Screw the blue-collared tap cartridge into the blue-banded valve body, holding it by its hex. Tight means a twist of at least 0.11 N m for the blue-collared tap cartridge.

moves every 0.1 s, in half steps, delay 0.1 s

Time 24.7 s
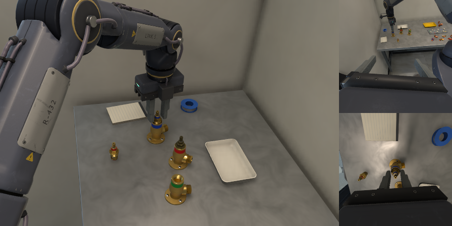C538 R502643428500600499578500563027e467551366 L376585384582552524519516403110e318522299

R499498498500382500500
R499498498500384500500
R499498498501384502500
R498498497501384502500
R501498497500384500500
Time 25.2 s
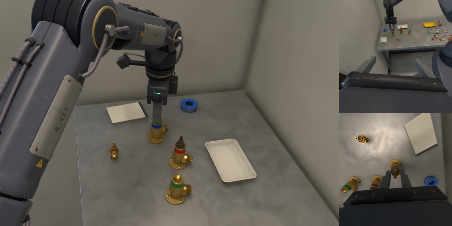C538 R502643429500600500485500599027e474550363 L376585384582552524519516403110e318522299

R499498498500382500500
R499498498500384500500
R501498497500384500500
R498498497500384500500
R499498498500384500500
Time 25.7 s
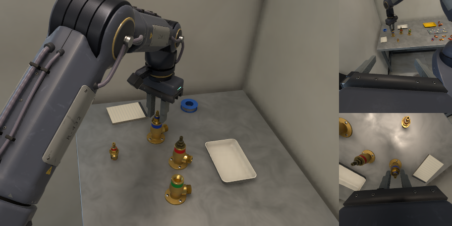C538 R502643428500600500407500536027e480551361 L376585384582552524519516403110e318522299

R499498498500384500500
R499498498500384500500
R499498498500384500500
R499498498500384500500
R499498498500384500500
